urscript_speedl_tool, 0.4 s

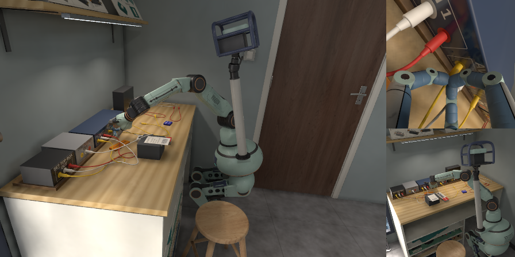R -394 526 1136, -64 71 29, -20 -51 83, 0, tips 0 -10 133, 5 2 130, -7 6 134. Base. Camera 569, 3 39 92, 100 -7 0

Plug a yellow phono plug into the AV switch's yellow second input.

speedl(in_tool([-0.001, 0.000, -0.001, 0.00, 0.00, 0.00]), a=5)
rq_move(255)
set_thumb([0.000, -0.006, 0.009])
set_index([0.013, 0.007, 0.013])
set_middle([-0.011, 0.008, 0.015])
set_base([0.000, 0.000, 0.000])
